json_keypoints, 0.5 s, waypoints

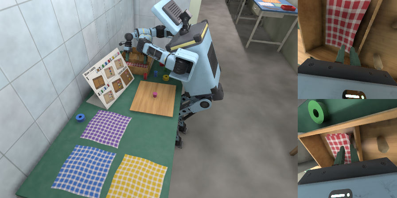R 634 -37 53, -6 38 -92, 14 -91 -39, 17. L 458 -65 53, -6 37 -93, 16 -91 -38, 17. Base. Camera -92 1253 912, 26 -68 -68, -93 -38 3
{"right": {"points": [642.0, -82.9, 164.1, 631.9, -20.3, 60.5, 637.0, -54.0, 46.2]}, "left": {"points": [465.1, -109.1, 163.7, 460.9, -81.2, 45.6, 454.9, -47.8, 59.4]}, "base": [0.0, 0.0, 0.000]}

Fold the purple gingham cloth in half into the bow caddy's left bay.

{"right": {"points": [640.6, -75.2, 221.3, 630.8, -15.4, 114.6, 638.2, -64.2, 99.1]}, "left": {"points": [464.1, -101.2, 221.3, 462.4, -90.4, 99.2, 454.1, -43.3, 113.7]}, "base": [-0.5, 0.0, 0.000]}
